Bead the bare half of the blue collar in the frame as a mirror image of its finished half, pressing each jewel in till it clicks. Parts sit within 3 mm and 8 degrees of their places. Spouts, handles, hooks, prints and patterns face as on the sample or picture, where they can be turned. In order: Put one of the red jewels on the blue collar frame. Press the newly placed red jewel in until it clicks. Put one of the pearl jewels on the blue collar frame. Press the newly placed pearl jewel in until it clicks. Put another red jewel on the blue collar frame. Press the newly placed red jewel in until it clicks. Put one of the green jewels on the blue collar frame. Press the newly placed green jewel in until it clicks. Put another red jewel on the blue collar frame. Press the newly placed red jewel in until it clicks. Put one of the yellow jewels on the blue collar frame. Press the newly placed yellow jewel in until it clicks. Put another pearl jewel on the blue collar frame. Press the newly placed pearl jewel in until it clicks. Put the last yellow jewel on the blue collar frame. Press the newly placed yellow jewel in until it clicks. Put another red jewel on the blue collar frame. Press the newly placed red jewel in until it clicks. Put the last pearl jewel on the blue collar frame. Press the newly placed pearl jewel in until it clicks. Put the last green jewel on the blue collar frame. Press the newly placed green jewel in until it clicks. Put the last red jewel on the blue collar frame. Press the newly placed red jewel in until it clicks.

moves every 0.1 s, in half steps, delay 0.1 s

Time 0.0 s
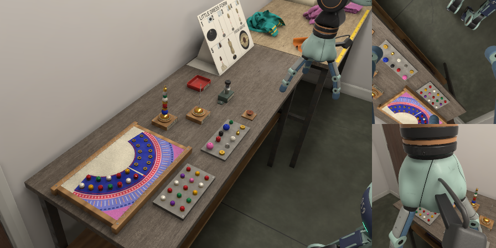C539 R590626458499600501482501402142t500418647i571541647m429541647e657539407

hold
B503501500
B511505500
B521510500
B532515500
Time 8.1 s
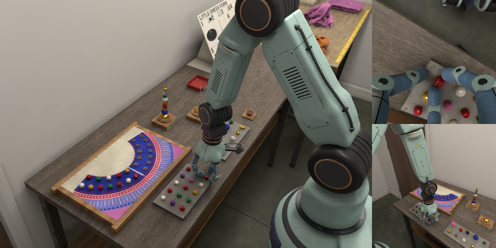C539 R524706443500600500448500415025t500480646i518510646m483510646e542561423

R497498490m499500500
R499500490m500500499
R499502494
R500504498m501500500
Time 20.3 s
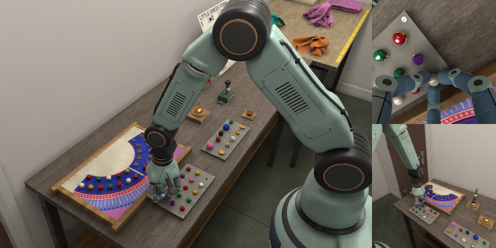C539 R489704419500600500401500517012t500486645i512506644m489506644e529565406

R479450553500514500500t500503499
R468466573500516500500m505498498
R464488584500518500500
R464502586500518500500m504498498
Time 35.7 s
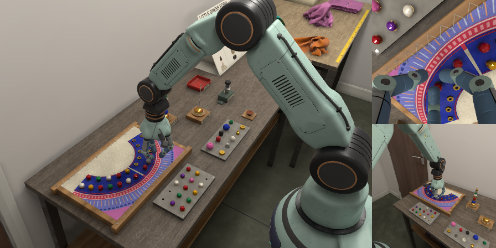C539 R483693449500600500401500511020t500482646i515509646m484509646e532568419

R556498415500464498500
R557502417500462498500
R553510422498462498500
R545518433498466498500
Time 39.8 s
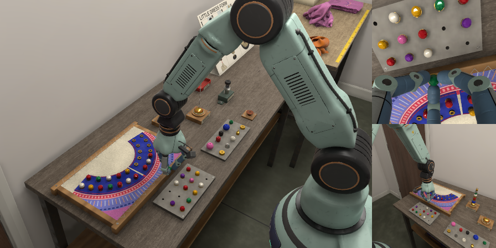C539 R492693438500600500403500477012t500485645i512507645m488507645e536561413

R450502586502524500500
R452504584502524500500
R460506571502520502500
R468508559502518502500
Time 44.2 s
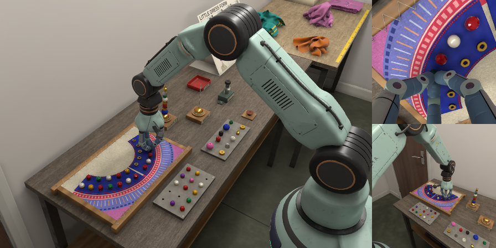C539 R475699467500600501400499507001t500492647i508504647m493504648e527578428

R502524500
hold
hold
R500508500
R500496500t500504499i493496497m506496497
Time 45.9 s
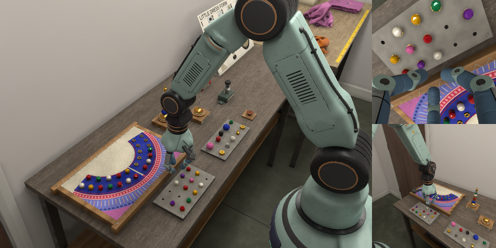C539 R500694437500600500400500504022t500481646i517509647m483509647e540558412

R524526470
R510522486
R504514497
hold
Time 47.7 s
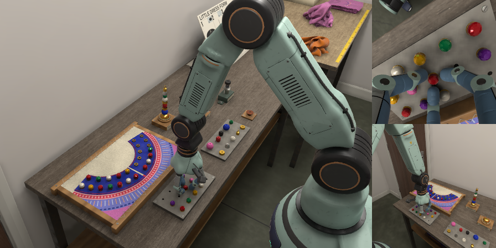C539 R506706429500600500400500503022t500481646i517509646m483509646e534563413

Rt500503499i496499499m504499499
Rt500507497i491496496m509496496
Rt500510495i487493493m513493493
hold
Ri491495496m509495496
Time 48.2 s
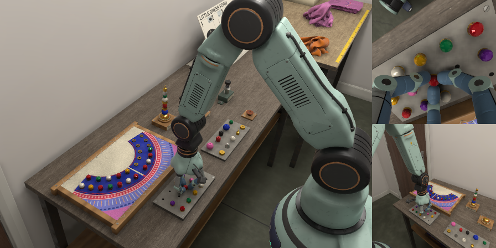C539 R506707430501600500400501503011t500486644i512507644m488506644e533564413

Rt500506498
hold
Ri492495496m508496496
hold
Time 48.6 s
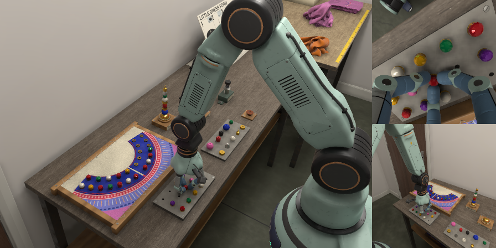C539 R506707430501600500400501503011t500486644i512507644m488506644e533564413

hold
R500494500t500505498i493495496m507497497
R500482500t500504498i494496497m506498497
R497460505t500504498i495496497m505498498
R490444516500502502500i495497498m504498498
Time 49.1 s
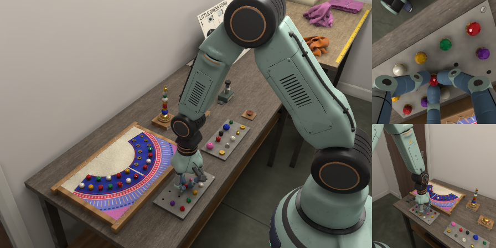C539 R506704430501600500400501503012t500486645i512506644m488506644e534562413

R473448538500504500500i496497498
R454458561500506500500t500503499
R440476577500508500500
R437490584500508500500m503499499
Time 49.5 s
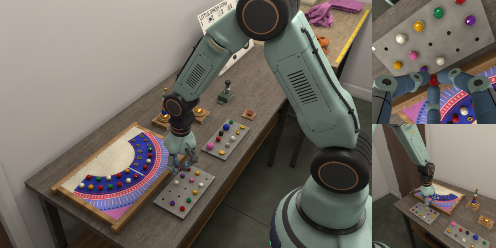C539 R499693439500600500400500506012t500485645i512506645m488506644e540558413

R438498586500508500500
R437500584500510500500
R439502582500510500500i496497498
R441504581502508502500
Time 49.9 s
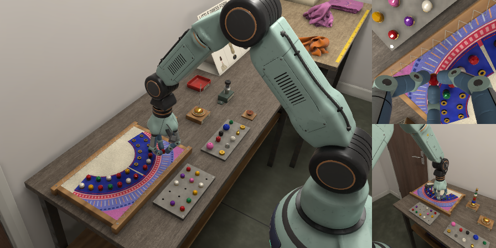C539 R485693458501600499401501513012t500485645i512506645m488507645e534566421

R449506570502508502500
R458506559
R471508539500504502500
R483510521500504502500
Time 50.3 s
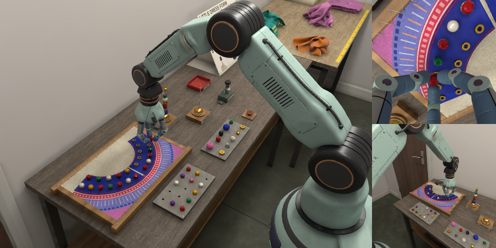C539 R475694472501600500402501518012t500485645i512506645m488507645e529577429

R493506507
hold
R500500500502500500500
hold
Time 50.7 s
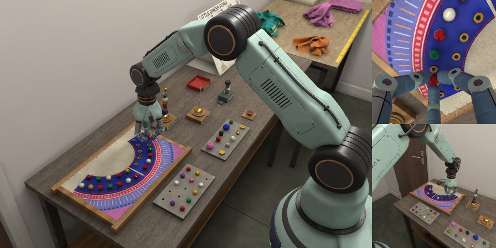C539 R473695474500600500402500520012t500485645i512506645m488507645e527580431

Rm503498499
R500502500
R500512500
R500520500m503498498
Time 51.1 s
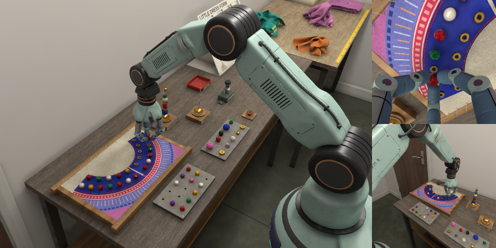C539 R473695474500600500402500520012t500485645i512506645m488506645e527580431

R500522500
R500522500
R500516500
R500510500
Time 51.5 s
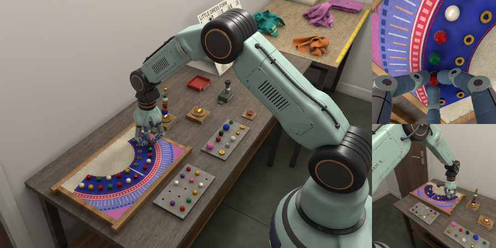C539 R473700474500600500402500520012t500485645i512506645m488506645e526582432

R500506500
R500504500
hold
hold
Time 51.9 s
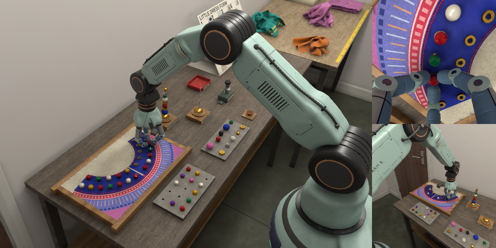C539 R473701474500600500402500520012t500485645i512506645m488506645e525583432

Rt500502499i498498499m501499499
Rt500499500i499500500m500500501
Rt500498500i502501500m498501500
Rt500497500i502501500m498501500
Rt500498500i502501500
Rt500499500
R500494500t500499501i502501501m498502501
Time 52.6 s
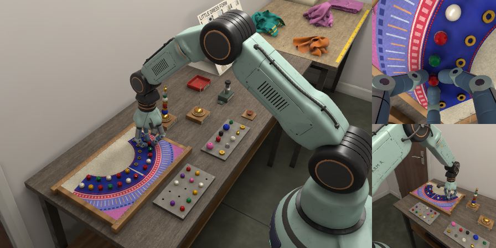C539 R473701474500600500402500520017t500482645i514507645m486507645e525583432

R500484500t500498501i503502501m497502501
R500480500t500502501i498500501m501500501
R500484500t500503501m502499501
R500492500t500504501
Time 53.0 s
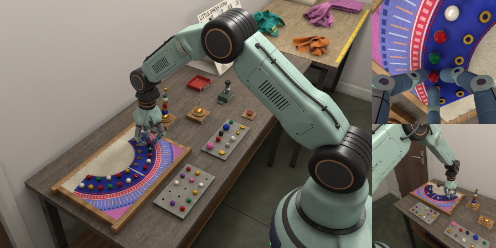C539 R473699474500600500402500520021t500481646i516509646m484509646e526582432

R500496500t500505500i496498500m503498500
Rt500505500m504498501
R500500500t500506499i496498500m504498500
R500504500t500505500i496498500m504498500
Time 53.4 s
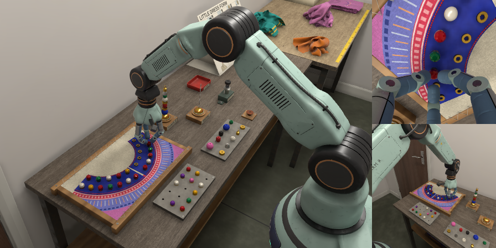C539 R473697474500600500402500520011t500487647i512507646m488507646e526581431

Rt500505500i496498500m505497500
R500506500t500504500i496497500
R500510500t500504500i496497500m505498500
R500512500i496497500m505498499
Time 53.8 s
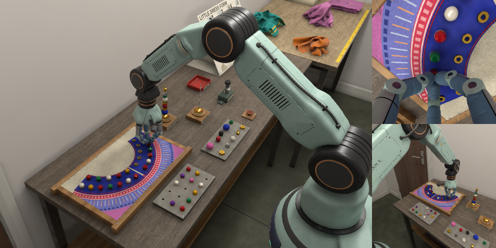C539 R473698474500600500402500520001t500493647i508505647m492504647e526581432

R500516500t500506497i493495496m509495495
R500520500i493495495
R500524500
R500526500
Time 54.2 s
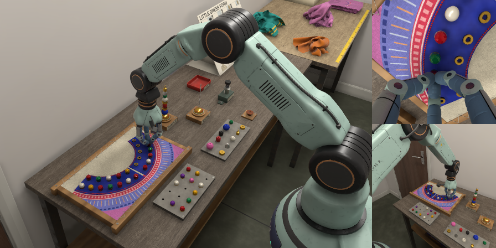C539 R474699474500600500402500520000t500493647i508505648m493505648e526582432

hold
hold
R498510500
R498498500m508495495
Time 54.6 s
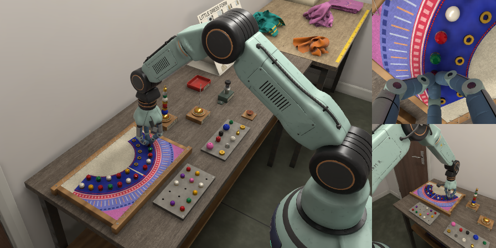C539 R474699474500600501402500520001t500494646i508506647m493505647e526582432

R500486500t500501499i496497497m504497497
R507478495t500493500i503502499m496502499
R526474482500504500500t500488500i509505500m490505500
R548474469500506500500t500489500
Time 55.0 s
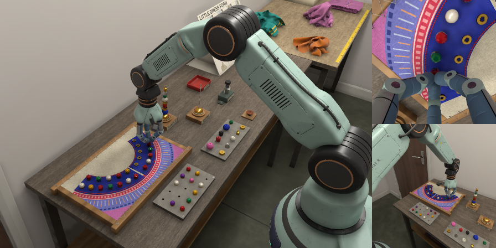C539 R475696473500600500402500520003t500490646i508505646m492505646e527580431

R568484454500508500500i507504501
R585492443500512500500
R590496438498514498500
R590500438498516498500
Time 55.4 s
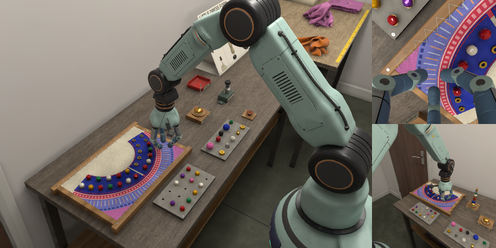C539 R490693463500600501404500527021t500481646i516509647m484509647e534568425

R588504441500516498500
R586506441500514498500
R573516449500514500500
R559524459500514500500
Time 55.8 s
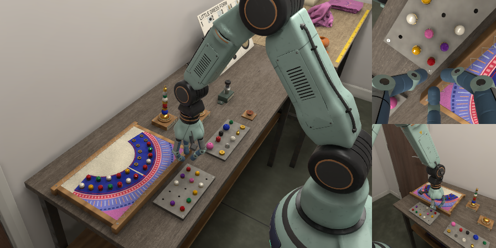C539 R509694450500600500408500538022t500481646i516510647m484509647e543559419

R535526477498510498500
R515522492498506498500
R506514497
hold
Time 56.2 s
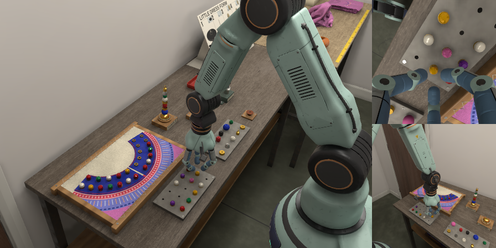C539 R516699445500600500410500544022t500481646i516510647m484509647e543558419

hold
hold
R500514502
R500528502
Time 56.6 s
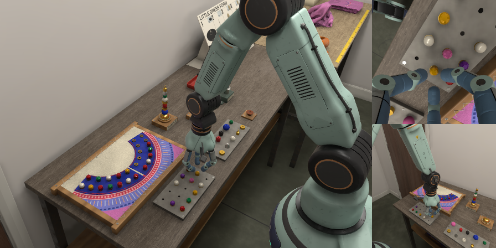C539 R516700445500600500410500544022t500481646i516510647m484509647e543559419

R500532502
R500526500
R502520498
R500516500
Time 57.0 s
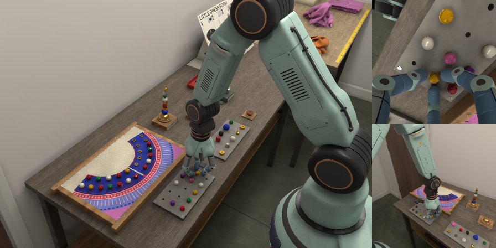C539 R516706445500600500410501544022t500481646i516510647m484509647e539563422

hold
hold
Rt500501500
Rt500504499i495498498m505498498
Rt500508497i490495496m510495496
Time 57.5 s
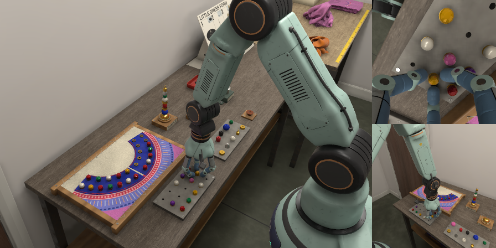C539 R516706446500600500410500544021t500481646i517509646m484508646e539563423

Rt500510495i486493493m513493493
hold
Rt500507497m509495495
hold
Ri491495496
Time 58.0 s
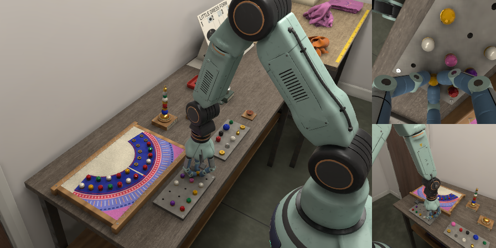C539 R516707445501600500410501544011t500485644i512506644m489506644e538564423

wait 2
R500494500t500506498i493496496m507496496
R498482500t500505498i494496497m506497497
R493460505i494497497m506497498
R484442512t500504498i495497497m505498498
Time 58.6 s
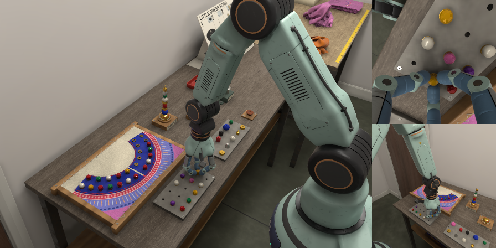C539 R516704446500600500410501544011t500485645i512506645m489506644e539562422

R460444532500496500500
R434458550500494500500i495497498
R420478560500494500500t500503499
R416494565500494500500i495497498m504498498
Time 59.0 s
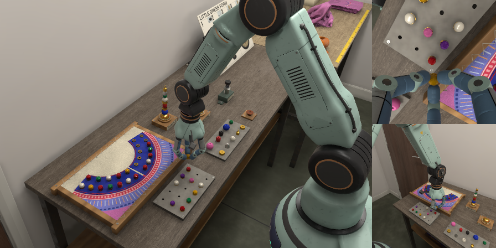C539 R505693454500600500409500542012t500485645i512507645m489506645e543559420

R414500565500494500500
R414500565502494500500
R416502565502494502500
R416504565500494502500
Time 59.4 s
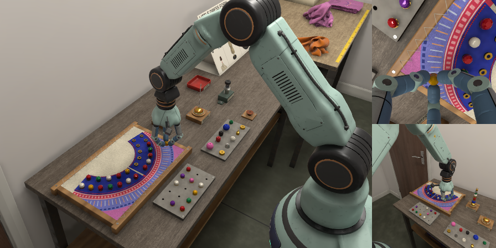C539 R487693468501600500407501537012t500485645i512507645m489506645e535568426

R427506557500494502500
R440506545500494502500
R460508530
R478510517502498502500
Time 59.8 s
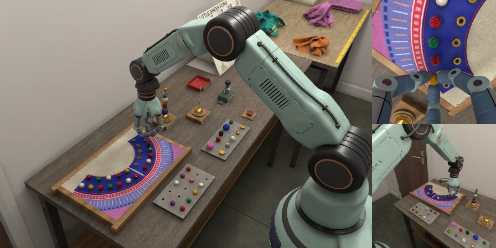C539 R472694479501600499406501533012t500485645i512507645m489506645e527581433

R489506508
hold
hold
hold
R500510502
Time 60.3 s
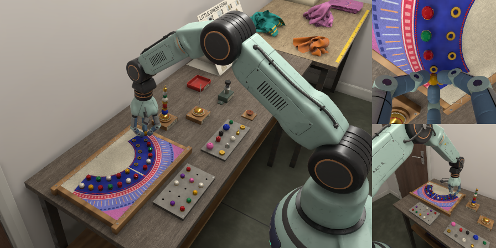C539 R470695480500600500406500533012t500485645i512507645m489506645e526584434

R500522502
R500526500
R500520500
R500514500
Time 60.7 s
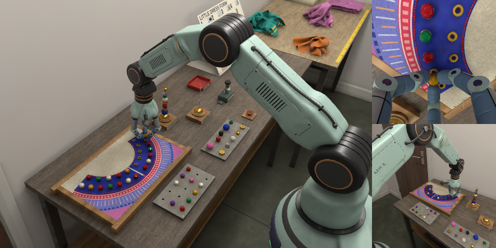C539 R470699481500600500406500533012t500485645i512507645m489506645e525586435

R500510500m503497498
R500506500
R500504500
Ri496497497m504498498
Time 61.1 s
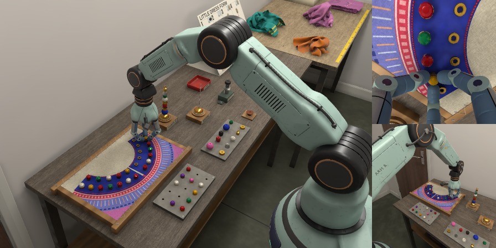C539 R470701481500600500406500533012t500485645i512507645m488506645e524588436

hold
hold
Rt500502499i498499499m502499499
Rt500499500i500500501m500499500
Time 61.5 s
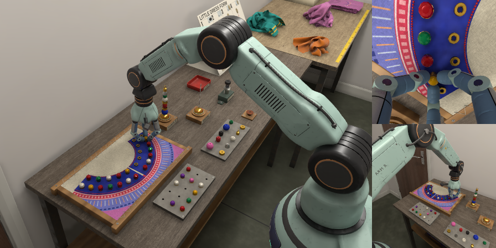C539 R470701481500600500406500533012t500485645i512506644m488506645e524588436

Rt500498500i502501500m498501500
Rt500497500i502501500m498501500
Rt500498500m498501500
Rt500499500
R500494500t500499501i502501501m498502501
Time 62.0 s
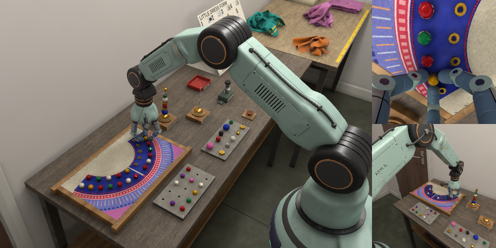C539 R470701481500600500406500533017t500482645i514508645m486507645e524588436

R500484500t500499501i503502501m497502501
R502482500t500503501i499500502m502500502
R502486500m502499501
R500492500t500505500m503499501
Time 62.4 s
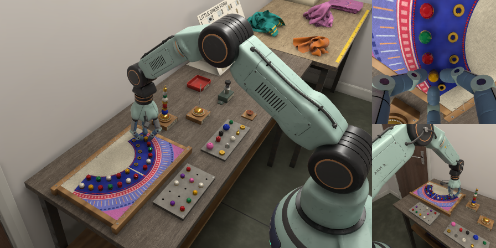C539 R470699480500600500406500533020t500481646i516509646m484508646e525586435

R500494500t500505500i495497500m505498500
Rt500505500i495497500m504498500
R500500500t500505500i495497500m505497500
R500504500t500505500i495497500m505497500
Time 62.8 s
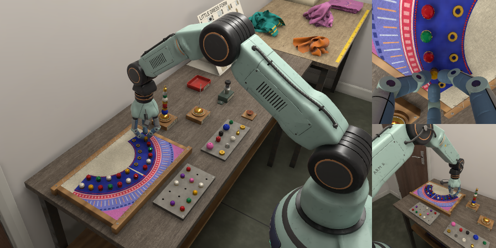C539 R470697480500600500406500533010t500488647i512507647m489507647e525586435

Rt500505500i495497500m505497500
R500506500t500505500i495497499m505497499
R500510500t500504498i494497497m505497497
R500514500t500504497i494496496m506496496
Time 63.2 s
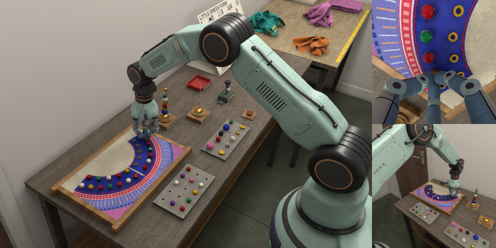C539 R470698480500600500406500533000t500492647i507504648m493504648e525586435

R500518500t500506497i491495495m509495495
R502520500t500506497
R502524500
R502526500
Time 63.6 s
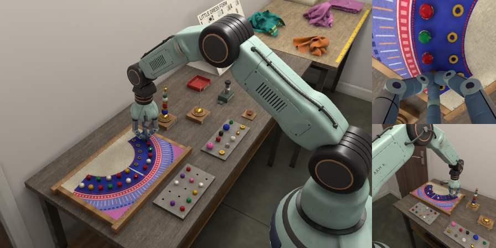C539 R470699480499600501406499533000t500492647i508504647m493504647e525587435

hold
hold
R502514500
R502500500
R502490500t500502498i495498497m504498497
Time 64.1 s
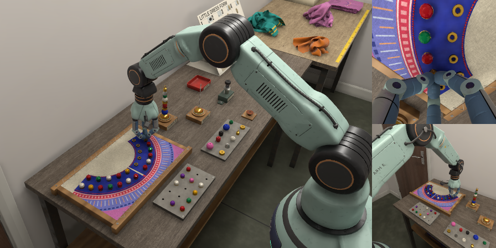C539 R470699480499600501406499533000t500493647i508504647m493504647e525587435

R503482495t500494500i503502499m496502499
R513476480t500489500i509505499m490505499
R525474460500498500500t500489500i509506500m490506500
R538482440
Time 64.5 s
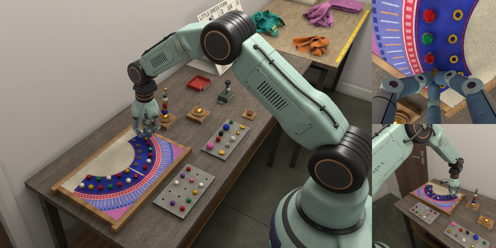C539 R471696479500600500406500533006t500488646i509505646m491505646e526583433

R546490425t500497500
R551496418500498498500
R553498418i501500500
R554500415498498498500
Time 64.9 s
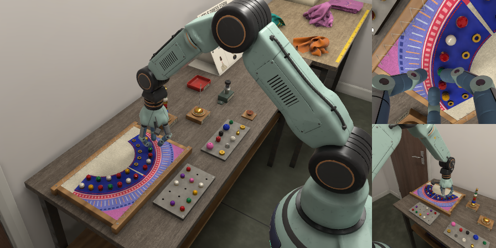C539 R481693463500600501405500532022t500481646i516510647m483510646e531571425

R552500414498498500500
R552502416
R549504422500498498500
R539516436500496498500
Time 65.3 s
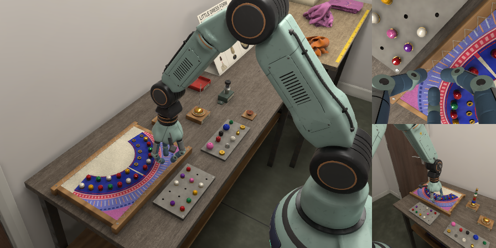C539 R492693445500600500405499530023t500481646i516509647m483510646e537562416

R528528454
R516530473
R507522491
R502512498
